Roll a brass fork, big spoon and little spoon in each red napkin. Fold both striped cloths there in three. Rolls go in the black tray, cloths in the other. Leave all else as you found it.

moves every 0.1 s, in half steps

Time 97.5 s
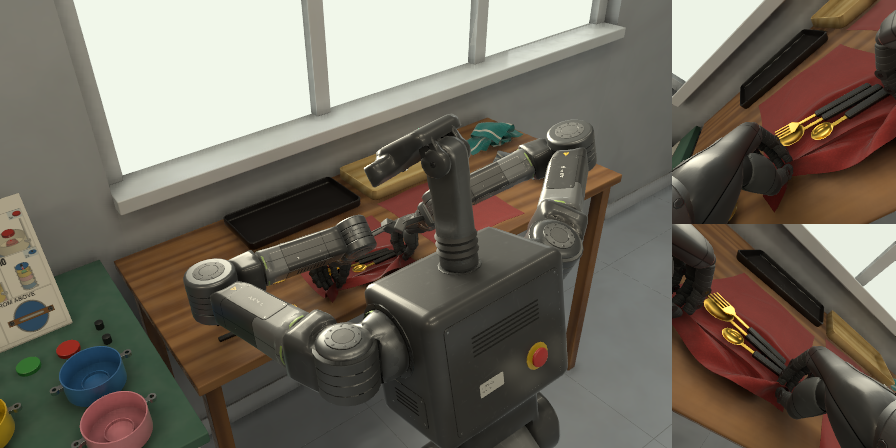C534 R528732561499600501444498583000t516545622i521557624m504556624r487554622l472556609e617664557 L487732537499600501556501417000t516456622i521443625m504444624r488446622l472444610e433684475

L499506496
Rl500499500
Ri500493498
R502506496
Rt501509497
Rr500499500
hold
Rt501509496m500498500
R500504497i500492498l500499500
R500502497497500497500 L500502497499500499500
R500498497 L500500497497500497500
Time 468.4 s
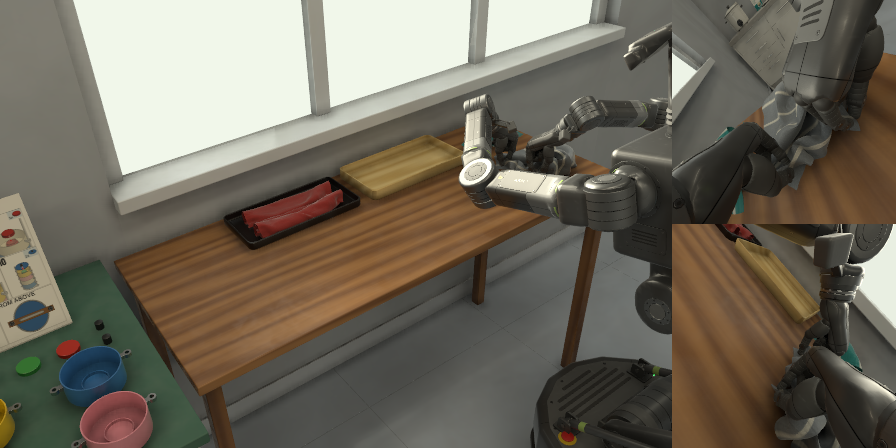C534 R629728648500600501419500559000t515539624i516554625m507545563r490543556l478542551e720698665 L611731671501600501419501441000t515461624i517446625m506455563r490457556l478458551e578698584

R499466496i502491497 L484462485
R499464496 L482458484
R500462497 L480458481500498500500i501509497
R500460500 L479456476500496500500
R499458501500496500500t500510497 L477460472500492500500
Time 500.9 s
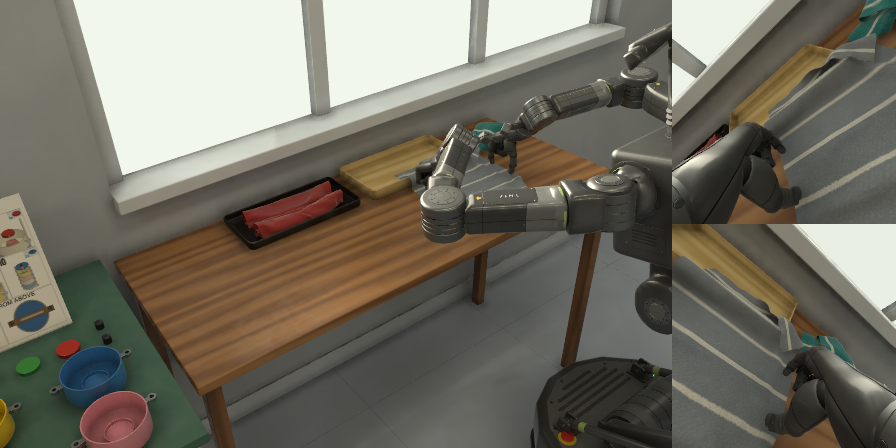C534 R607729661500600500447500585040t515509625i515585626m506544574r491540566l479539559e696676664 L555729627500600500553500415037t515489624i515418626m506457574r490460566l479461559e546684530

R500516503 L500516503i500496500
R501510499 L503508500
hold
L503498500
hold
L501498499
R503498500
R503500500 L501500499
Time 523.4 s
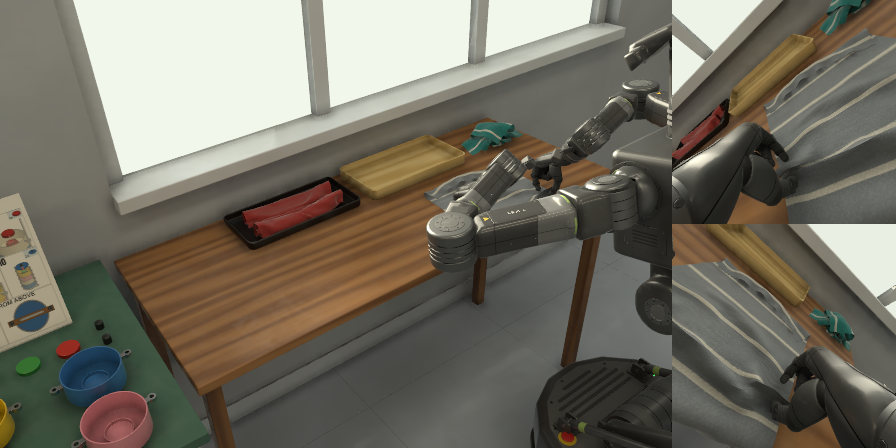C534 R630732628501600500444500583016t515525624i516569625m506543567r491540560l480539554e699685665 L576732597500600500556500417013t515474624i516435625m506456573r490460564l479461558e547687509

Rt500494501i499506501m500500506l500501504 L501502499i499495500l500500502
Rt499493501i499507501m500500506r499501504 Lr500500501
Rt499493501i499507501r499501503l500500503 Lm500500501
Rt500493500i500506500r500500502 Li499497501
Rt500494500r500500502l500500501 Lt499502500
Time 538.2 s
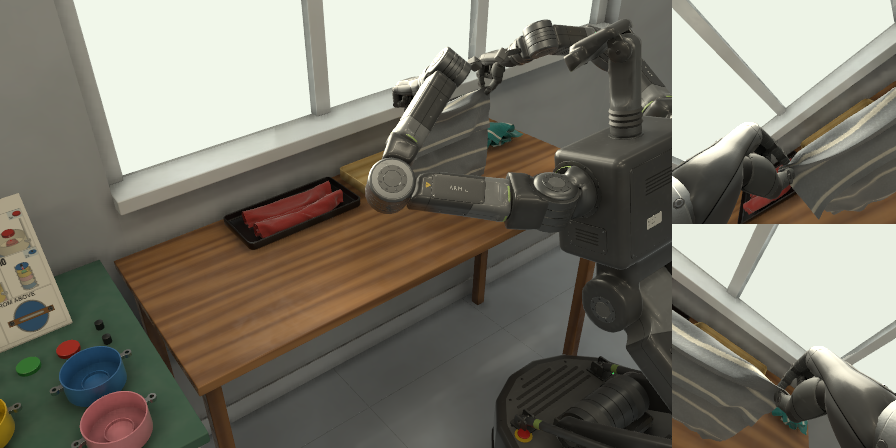C534 R590666651486597520446476580000t516539623i516554624m506545563r490543556l478542551e674647663 L537666615486597520554524420000t516462623i516446624m507455563r490457556l478458551e518665530

hold
hold
hold
hold
hold
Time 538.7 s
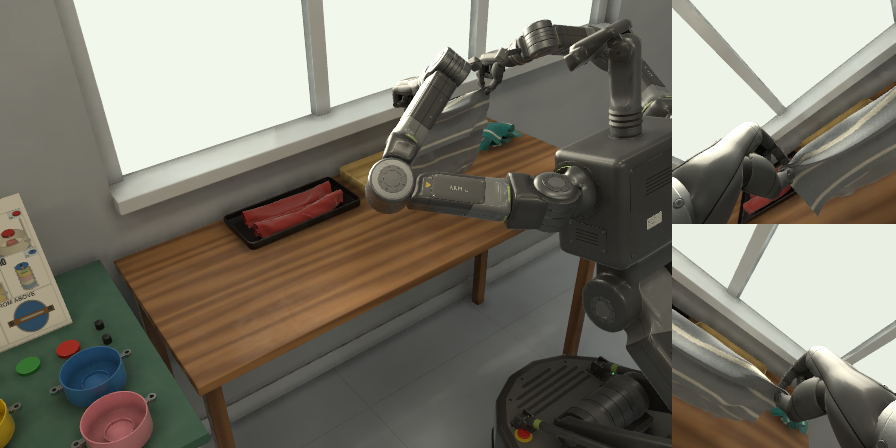C534 R590666651486597520446476580000t516539623i516554624m506545563r490543556l478542551e674647663 L537666615486597520554524420000t516462623i516446624m507455563r490457556l478458551e518665530

hold
hold
hold
hold
hold
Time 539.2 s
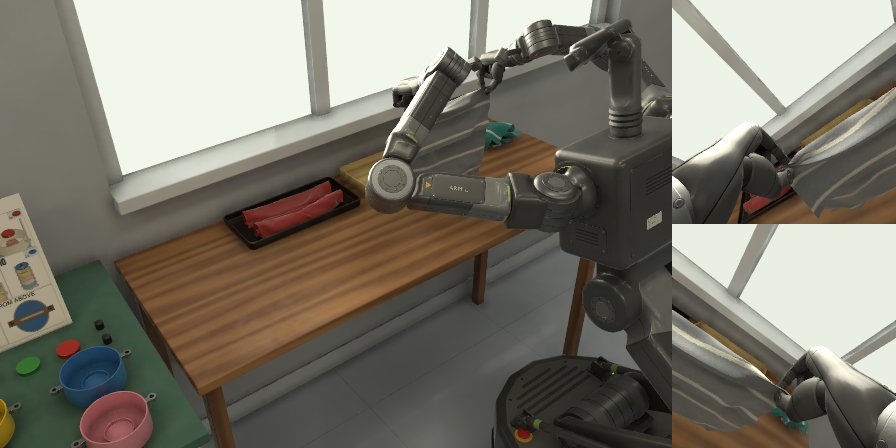C534 R590666651486597520446476580000t516539623i516554624m506545563r490543556l478542551e674647663 L537666615486597520554524420000t516462623i516446624m507455563r490457556l478458551e518665530

hold
hold
hold
hold
hold
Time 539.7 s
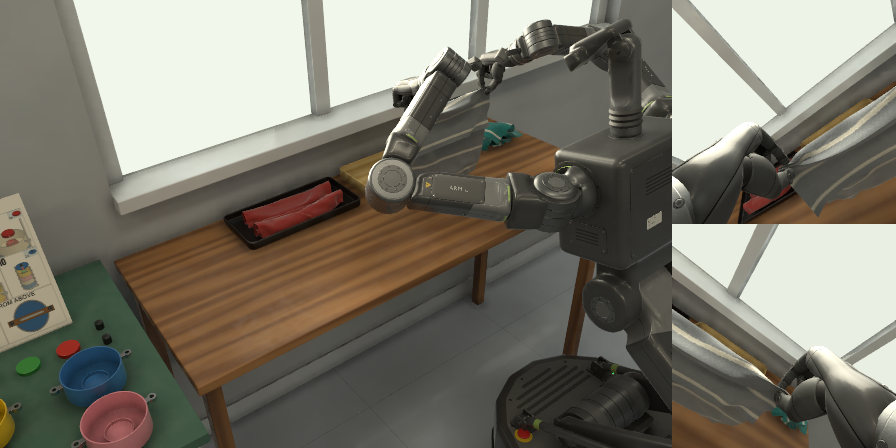C534 R590666651486597520446476580000t516539623i516554624m506545563r490543556l478542551e674647663 L537666615486597520554524420000t516462623i516446624m507455563r490457556l478458551e518665530

hold
hold
hold
hold
hold
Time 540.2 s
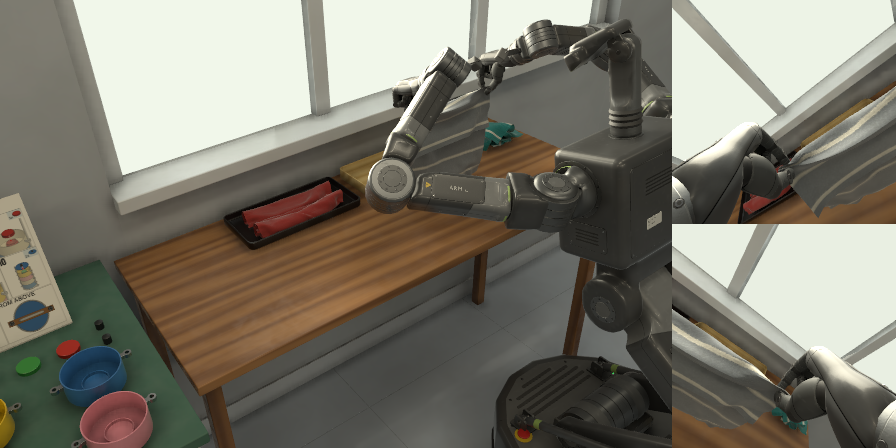C534 R590666651486597520446476580000t516539623i516554624m506545563r490543556l478542551e674647663 L537666615486597520554524420000t516462623i516446624m507455563r490457556l478458551e518665530

hold
hold
hold
hold
hold
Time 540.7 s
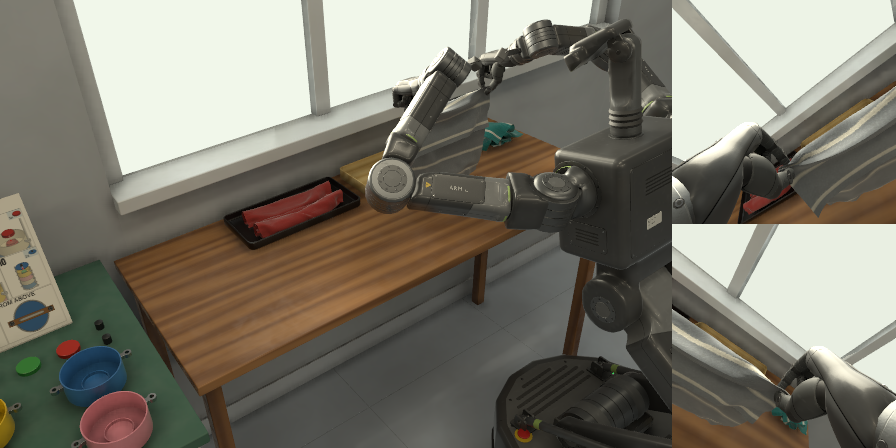C534 R590666651486597520446476580000t516539623i516554624m506545563r490543556l478542551e674647663 L537666615486597520554524420000t516462623i516446624m507455563r490457556l478458551e518665530

hold
hold
hold
hold
hold
hold
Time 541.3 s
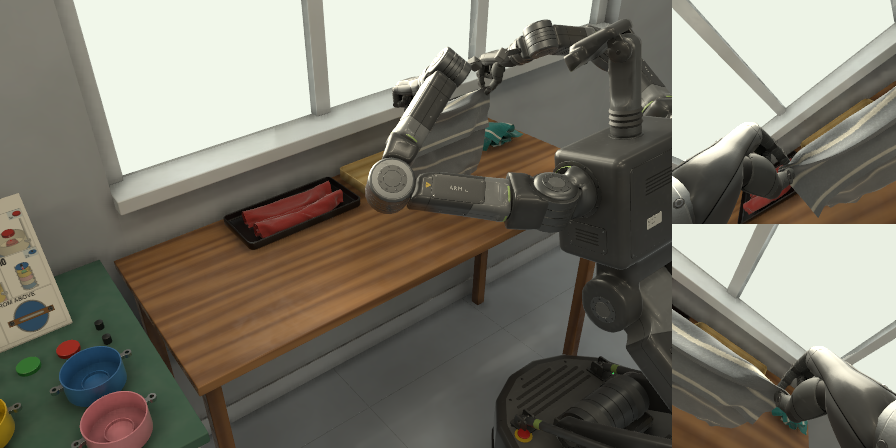C534 R590666651486597520446476580000t516539623i516554624m506545563r490543556l478542551e674647663 L537666615486597520554524420000t516462623i516446624m507455563r490457556l478458551e518665530

hold
hold
hold
R500500503 L500500503
R497504508501500501500 L497502508501500501500
R492508515 L492506515
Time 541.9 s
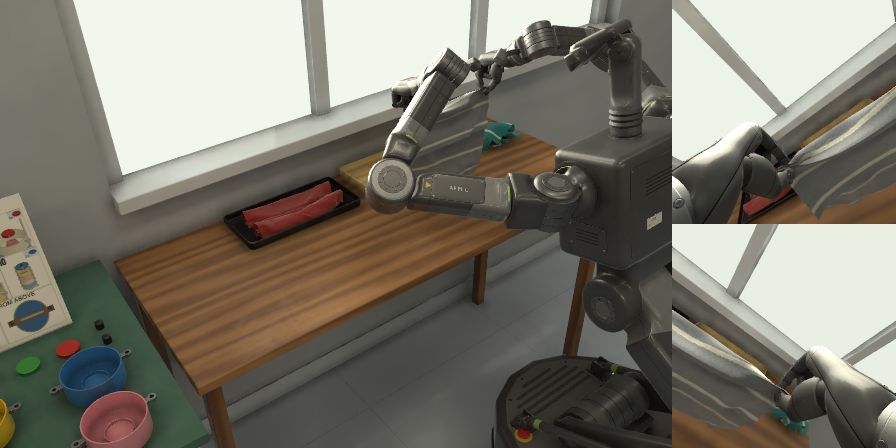C534 R589666652486597521446475580000t516539623i516554624m506545563r490543556l478542551e673648663 L536666616486597521554525420000t516462623i516446624m507455563r490457556l478458551e518666530

R489510521503500503500 L488510519503500503500
R487512525504500502500 L485512522504500502500
R486514526506500503500 L483514526506500503500
R486514526 L483514526
R483514526503500503500 L483514526504500504500
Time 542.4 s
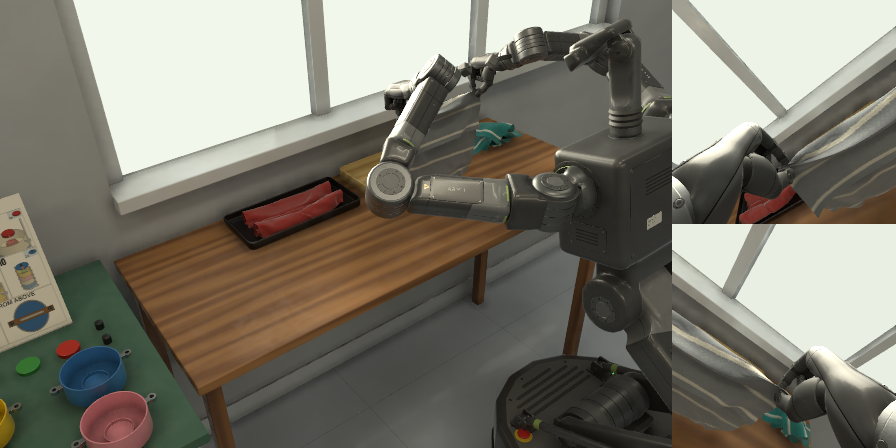C534 R584670659484596523446472580000t516539623i516554624m506545563r490543556l478542551e673651665 L531670623484596523554528421000t516462623i516446624m507455563r490457556l478458551e518668531

R483514529504500504500 L483512526
R483514526 L483514526506500503500
R484512528506500503500 L483512526506500503500
R484510528506500503500 L482512527
R484510528 L483508529503500503500
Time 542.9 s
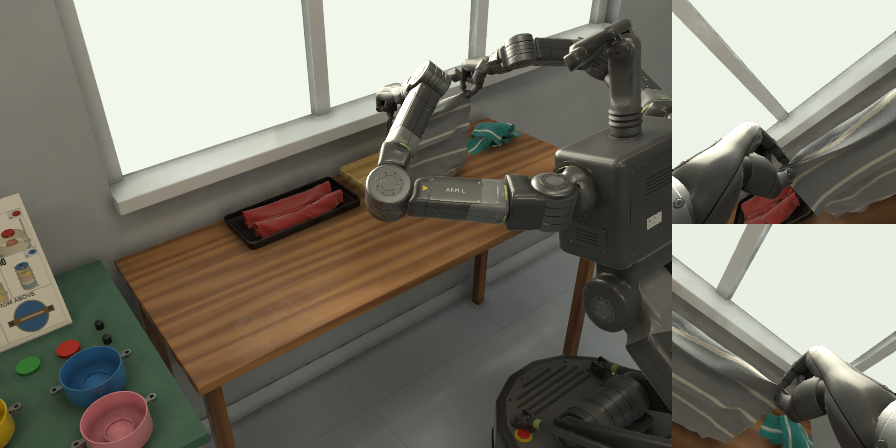C534 R580673665482595527447468578000t516539623i516554624m506545563r490543556l478542551e672655665 L526673629482595526553532421000t516462623i516446624m507455563r490457556l478458551e518671533

R483508529503500503500e499506501 L483506529504500504500
R481506530504500504500 L483504529506500503500
R481502530 L481502530506500503500
R483504529504500502500 L481502530
R483502532506500503500 L481504530503500503500
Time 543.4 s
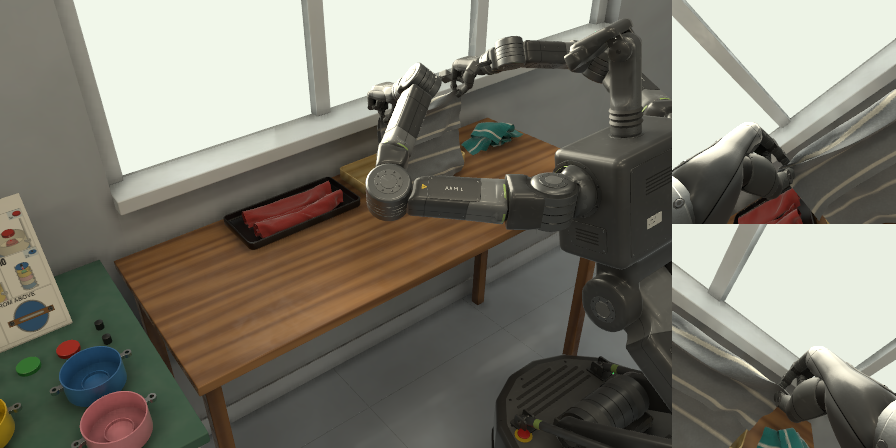C534 R574675674481594530448465577000t516539623i516554624m506545563r490543556l478542551e671656666 L520675638480594529552535422000t516462623i516446624m507455563r490457556l478458551e518673537

R483504529 L482504527506500503500
R483506529503500503500 L484506528506500503500e502502514
R483508529503500503500 L483506529
R484508528506500503500 L483506529503500503500
R486508526 L486508526504500504500
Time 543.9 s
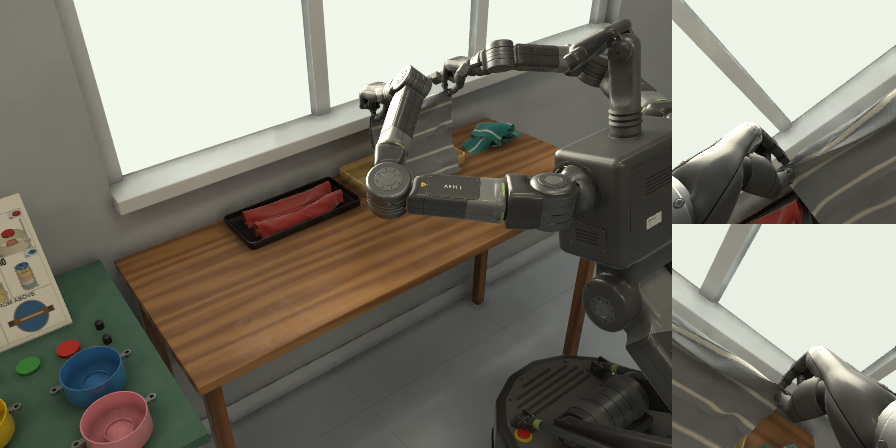C534 R570677681479592532448462576000t516539623i516554624m506545563r490543556l478542551e669659666 L516677644479592532552538423000t516462623i516446624m507455563r490457556l478458551e518674540

R488508522503500503500 L488508522
R489506518503500503500 L491504517504500502500
R494504514e496498498 L492502512
Re499496499 L498500507
hold
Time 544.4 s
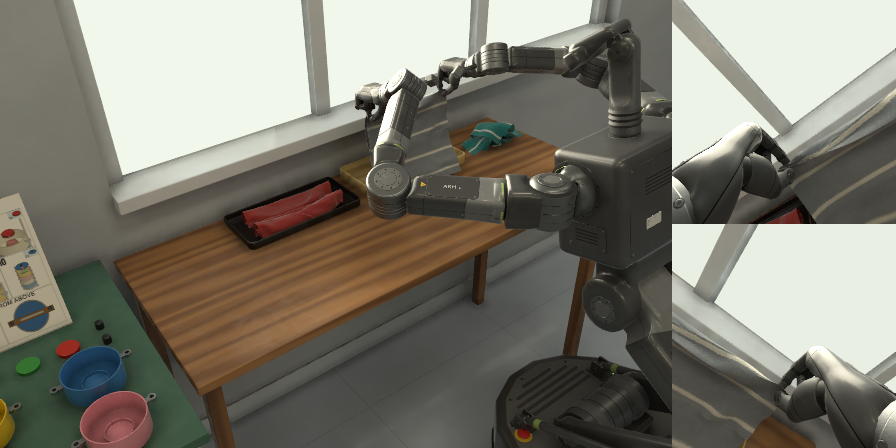C534 R567679685478591534449459576000t516539623i516554624m506545563r490543556l478542551e667660666 L513679649477591534551541424000t516462623i516446624m507455563r490457556l478458551e519676542

hold
hold
hold
hold
hold
hold
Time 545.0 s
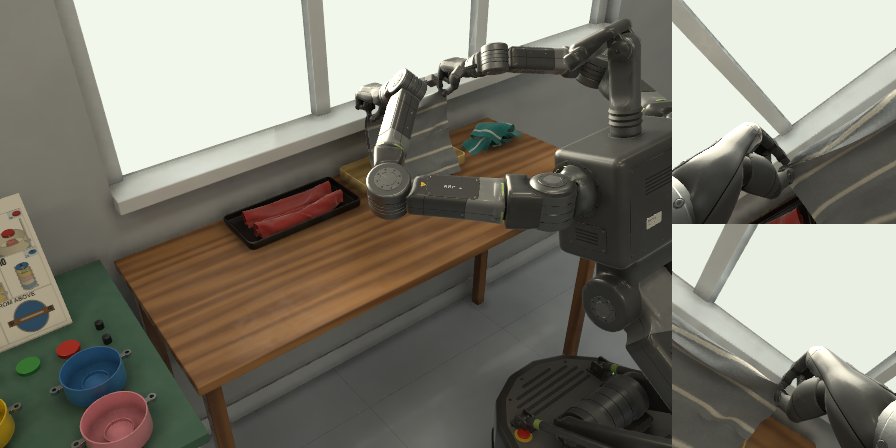C534 R567679685477591534449459576000t516539623i516554624m506545563r490543556l478542551e668660666 L513679649477591534551541424000t516462623i516446624m507455563r490457556l478458551e519676543

hold
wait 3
R500498503 L500498503
R498500507 L498500507
R497504511 L497504511
R495506515 L495506515
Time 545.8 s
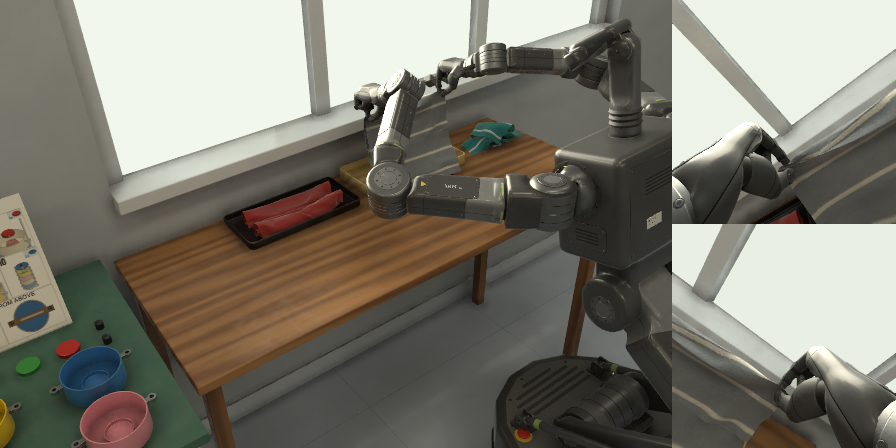C534 R566680687477591534449459576000t516539623i516554624m506545563r490543556l478542551e667661666 L512680650477591534551541424000t516462623i516446624m507455563r490457556l478458551e519676543

R492506518 L493506517
R491506519 L491506519
R491508519 L491508519
R492508521 L492508521
R492508521 L492508521
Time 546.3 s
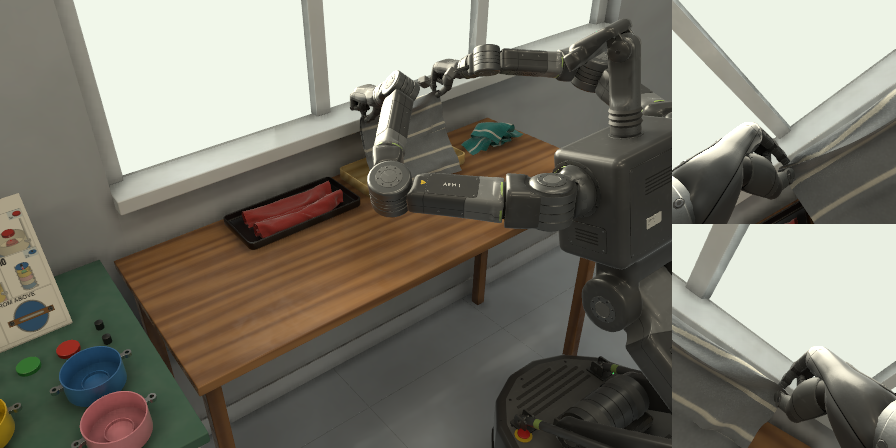C534 R563683692477591534449459576000t516539623i516554624m506545563r490543556l478542551e665662665 L509683655477591534551541424000t516462623i516446624m507455563r490457556l478458551e520677547

R493508519 L491506519
R491508519 L491508519
R491506519 L492508521
R492506521 L492508521
R492508521 L492506521
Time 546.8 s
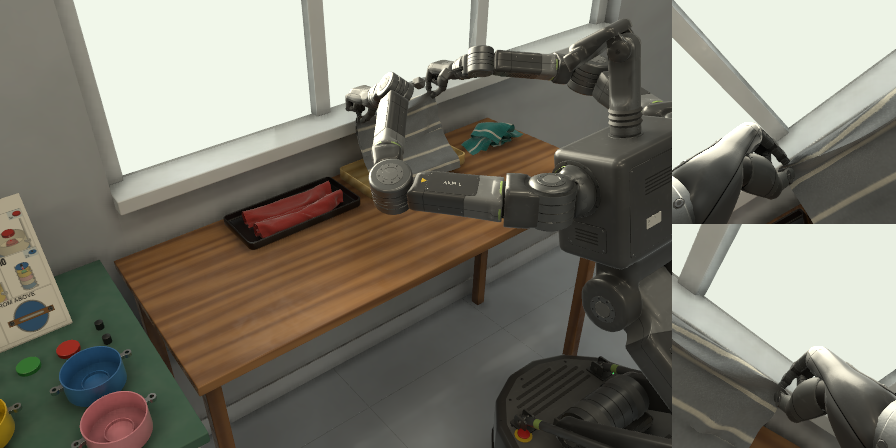C534 R560685697477591534449459576000t516539623i516554624m506545563r490543556l478542551e663664665 L506685661477591534551541424000t516462623i516446624m507455563r490457556l478458551e521678551

R492508518 L492506518
R493506517 L492506515e505496514
R495502512 L495504512
R497500508 L500500508
R500500503 L501498504
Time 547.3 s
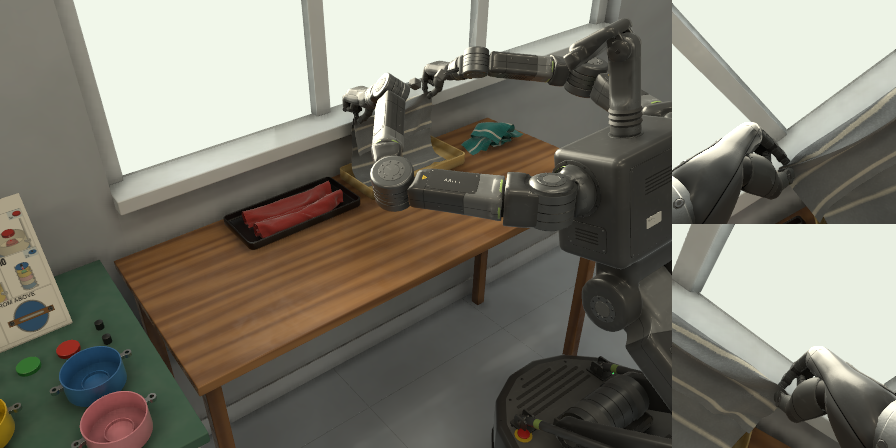C534 R558687701477591534449459576000t516539623i516554624m506545563r490543556l478542551e660666664 L504687664477591534551541424000t516462623i516446624m507455563r490457556l478458551e522678554

hold
L501496499
hold
hold
hold
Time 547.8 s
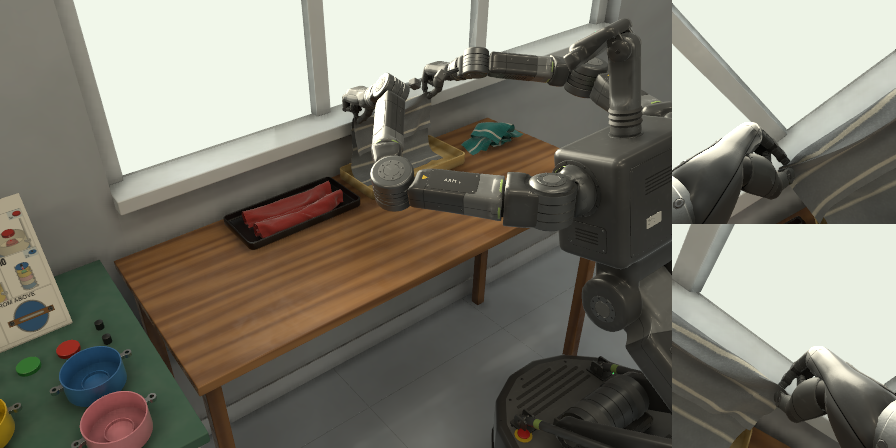C534 R558687701477591534449459576000t516539623i516554624m506545563r490543556l478542551e660666664 L504687664477591534551541424000t516462623i516446624m507455563r490457556l478458551e522678554

hold
hold
hold
hold
hold
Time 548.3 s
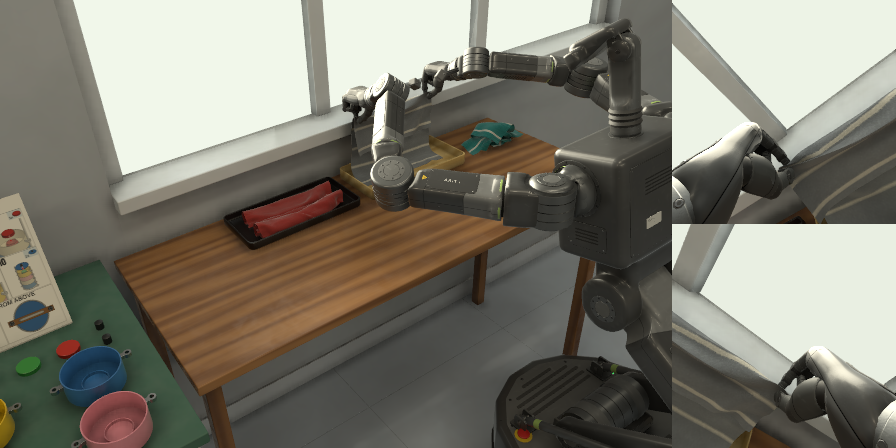C534 R558687701477591534449459576000t516539623i516554624m506545563r490543556l478542551e660666664 L504687664477591534551541424000t516462623i516446624m507455563r490457556l478458551e522678554

hold
hold
hold
hold
R506496497 L504496496
R507496493 L507496493
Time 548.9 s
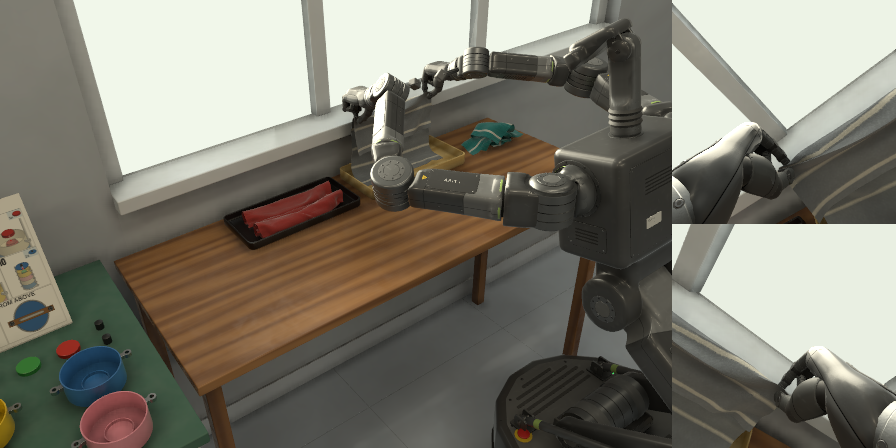C534 R558687701477591534449459576000t516539623i516554624m506545563r490543556l478542551e661666664 L504687664477591534551541424000t516462623i516446624m507455563r490457556l478458551e522678554

R512496489 L512496489
R513498485 L513498485
R516498482e512496505 L516498482499498501500
R517498480e514494504 L517496480
R518496481 L518496481
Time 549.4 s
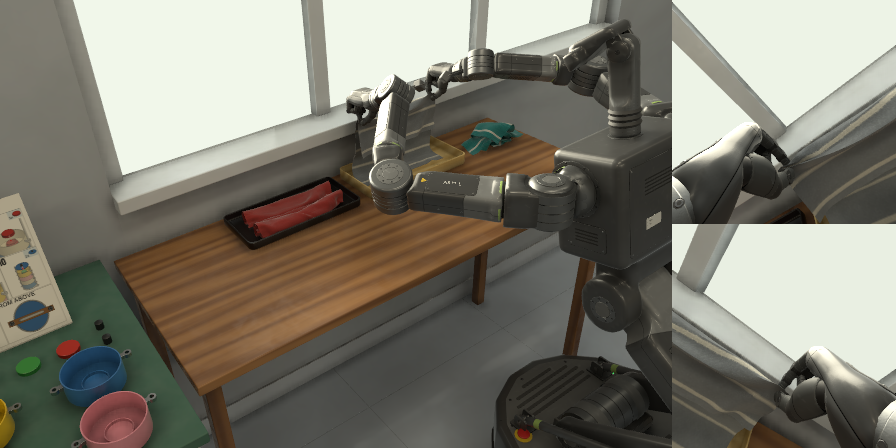C534 R561687697477591534449459576000t516539623i516554624m506545563r490543556l478542551e664665665 L507687661476591533552541425000t516462623i516446624m507455563r490457556l478458551e521679551

R517496480 L517494480
R517500480 L518498481
R518498481 L516496482
R516498482 L516498482
R515498484 L515498484
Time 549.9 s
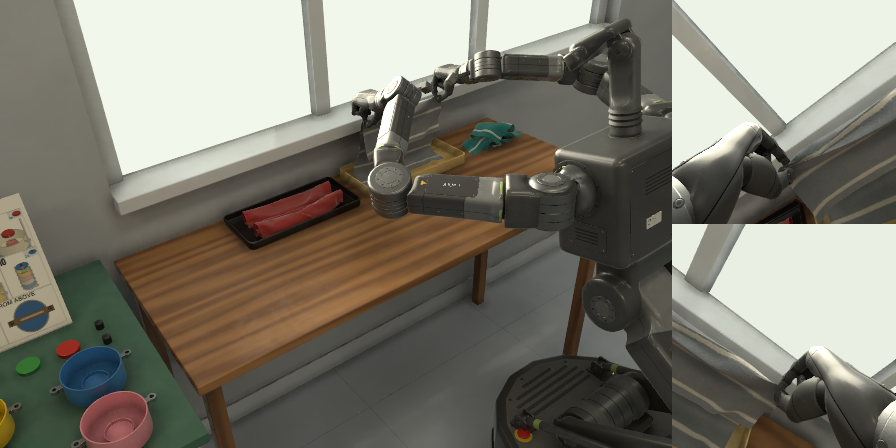C534 R564687693477591534449459576000t516539623i516554624m506545563r490543556l478542551e667665666 L511687656476591533552541425000t516462623i516446624m507455563r490457556l478458551e520679548

R512496486 L512496486
R510496491 L509496489
hold
hold
hold
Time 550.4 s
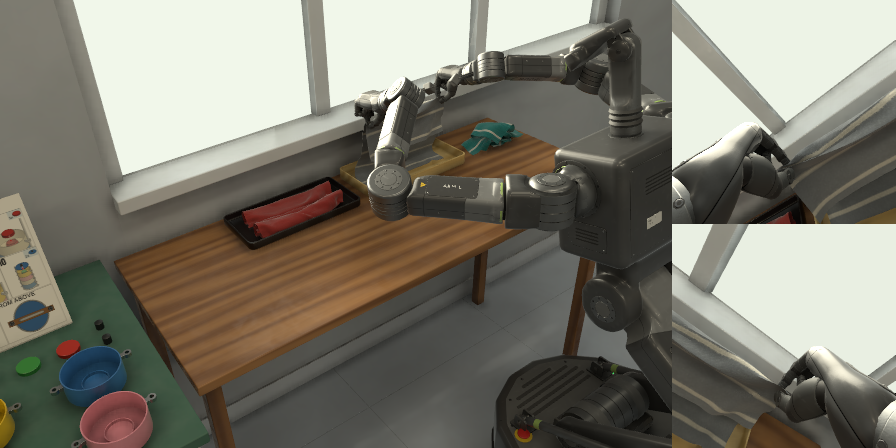C534 R566687691477591534449459576000t516539623i516554624m506545563r490543556l478542551e668665667 L512687654476591533552541425000t516462623i516446624m507455563r490457556l478458551e520679546

hold
hold
hold
R501498499501498501500
hold
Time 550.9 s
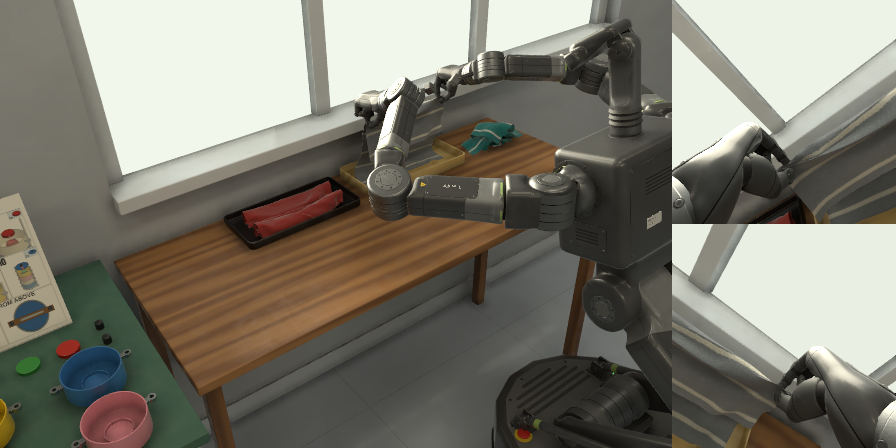C534 R566686691477591534449459575000t516539623i516554624m506545563r490543556l478542551e668665667 L512687654477591533552541425000t516462623i516446624m507455563r490457556l478458551e520679546

hold
hold
hold
hold
hold
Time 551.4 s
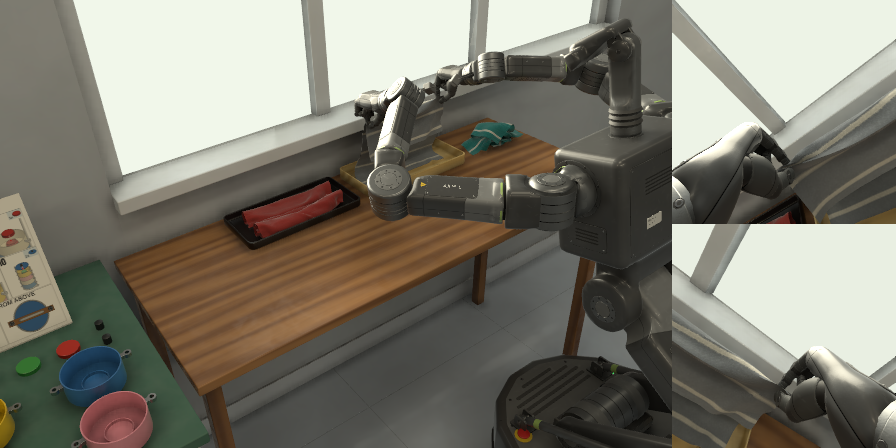C534 R566687691477591534448459575000t516539623i516554624m506545563r490543556l478542551e668665667 L512687654477591533552541425000t516462623i516446624m507455563r490457556l478458551e520679546

hold
hold
R506496497 L504496496
R507494493 L507494493
R509490489 L509490489
R509488486 L511488488
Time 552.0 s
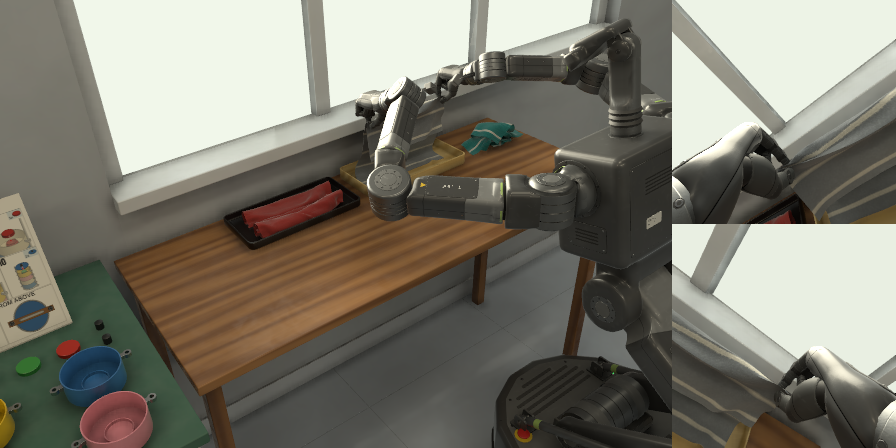C534 R566686690477591534448459575000t516539623i516554624m506545563r490543556l478542551e669665667 L513686653477591533552541425000t516462623i516446624m507455563r490457556l478458551e519679546

R513486485 L511486485
R513486485 L513486485500502500500
R514486482 L514486482
R512486484e506490500 L514486482
R512488484e506488500 L512486484501500499500e498492491
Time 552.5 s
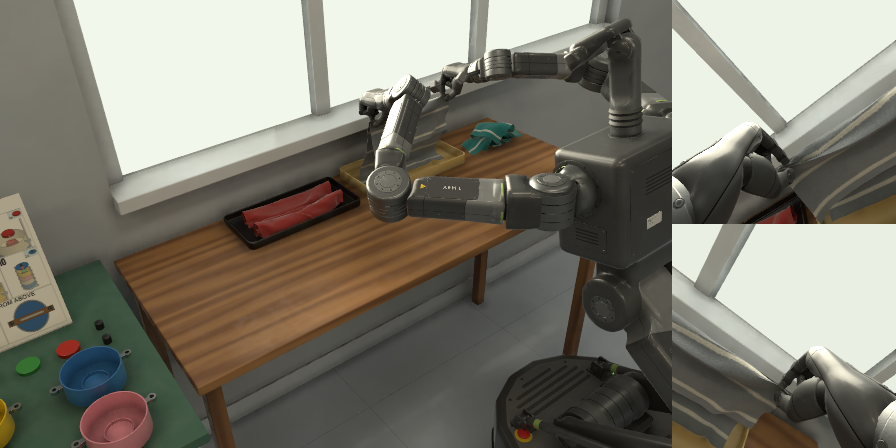C534 R569683686476591534448459575000t516539623i516554624m506545563r490543556l478542551e670663667 L515683649477591534551541424000t516462623i516446624m507455563r490457556l478458551e519678543

R512488486 L512486486
R509490489497500500500 L509488489
R509492492 L506492492
L504494496
R504496499
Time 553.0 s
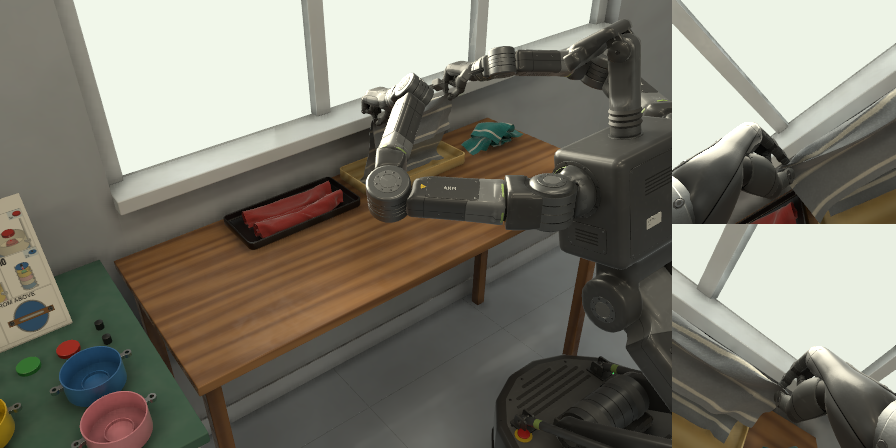C534 R571682684477591533448460575000t516539623i516554624m506545563r490543556l478542551e671662667 L517682647477591534551541424000t516462623i516446624m507455563r490457556l478458551e518677541

hold
hold
hold
hold
hold
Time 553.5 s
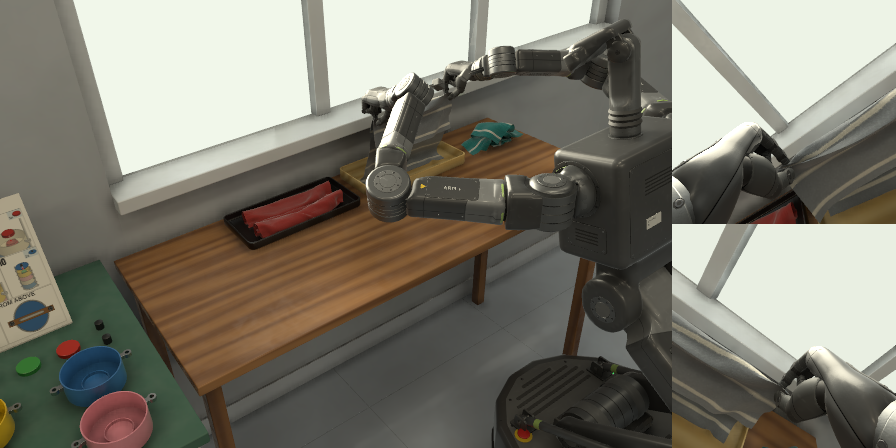C534 R571681684477591533448460575000t516539623i516554624m506545563r490543556l478542551e671662667 L517681647478591534551541424000t516462623i516446624m507455563r490457556l478458551e518677541

hold
hold
R501498499501500501500
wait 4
R504494499 L503494497
R506492497 L503492497
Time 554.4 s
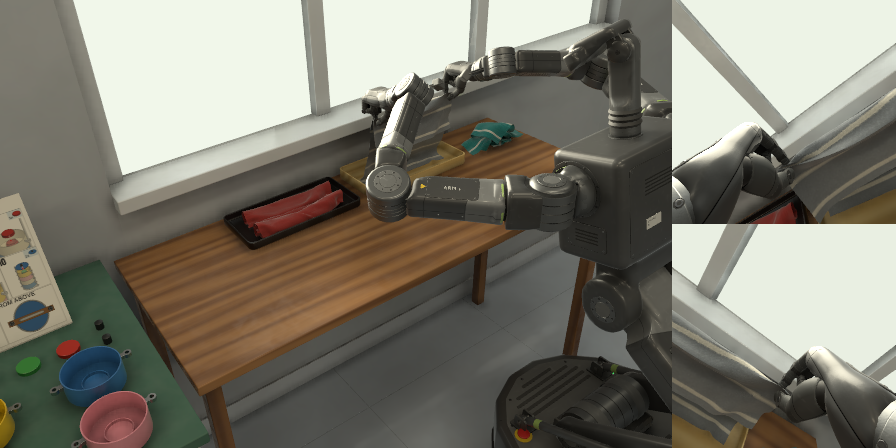C534 R570681684476591533449459575000t516539623i516554624m506545563r490543556l478542551e671662667 L517681647478591534551541424000t516462623i516446624m507455563r490457556l478458551e518677541

R504488496 L504486496
R504486496 L504484496
R504482496 L507482496
R506480495501500499500 L506482495
R505480493 L506480495
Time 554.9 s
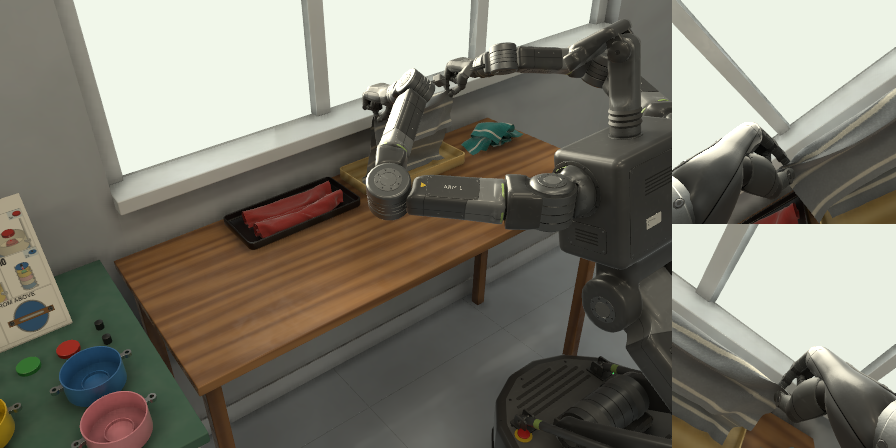C534 R571678683476591534448459575000t516539623i516554624m506545563r490543556l478542551e671660667 L518678646478591534551541424000t516462623i516446624m507455563r490457556l478458551e519675542

R505480493 L506480495
R507482493500502500500 L506482495
R509482492 L507482493500500503500
R509486489 L509484489
R511488488 L511486488
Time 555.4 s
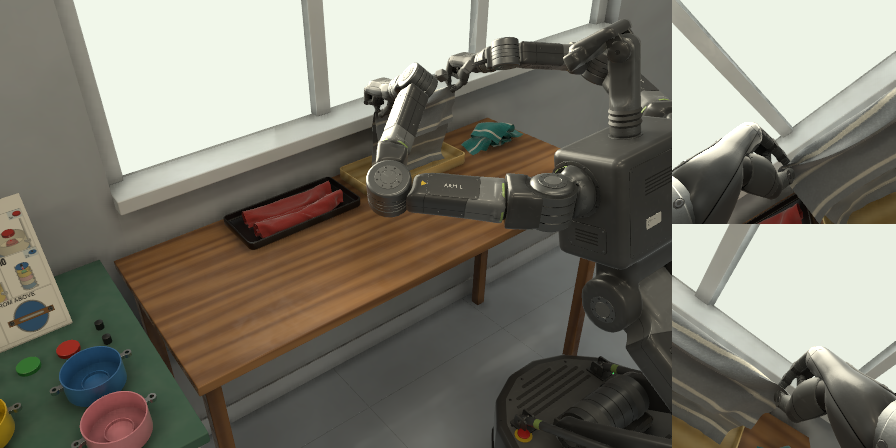C534 R572675681477591534449459575000t516539623i516554624m506545563r490543556l478542551e671658666 L518675645477591534551541424000t516462623i516446624m507455563r490457556l478458551e519674542

R511490488 L511490488
R509490489 L511492488
R508492490 L508492490
R507494493 L507494493
L504494496
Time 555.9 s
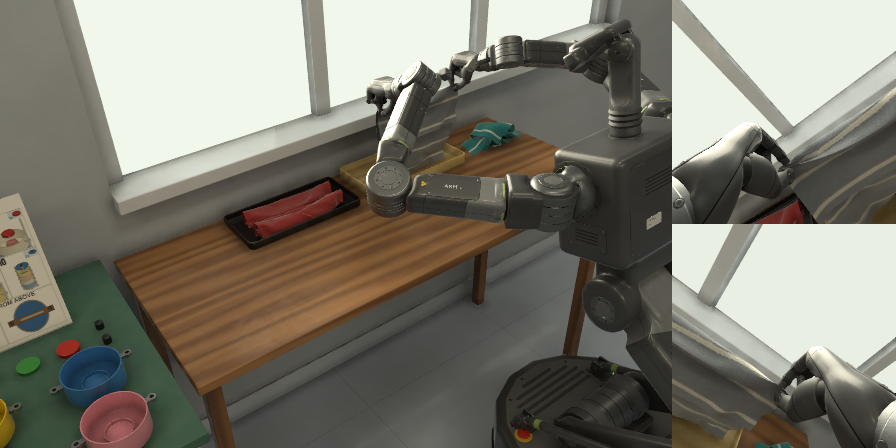C534 R574673678477591534449459575000t516539623i516554624m506545563r490543556l478542551e672657666 L520673642477591534551541424000t516462623i516446624m507455563r490457556l478458551e518673540

hold
hold
hold
hold
hold
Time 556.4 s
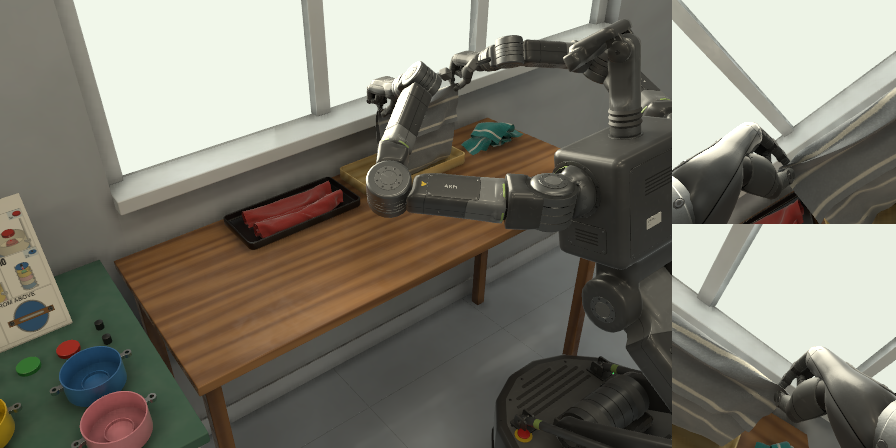C534 R574673678477591534449459575000t516539623i516554624m506545563r490543556l478542551e672657666 L520673642477591534551541424000t516462623i516446624m507455563r490457556l478458551e518673540

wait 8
R503496497
R503494497 L504498499
R503492497
R506490497 L504498496
R504488496 L504496496
R504486496
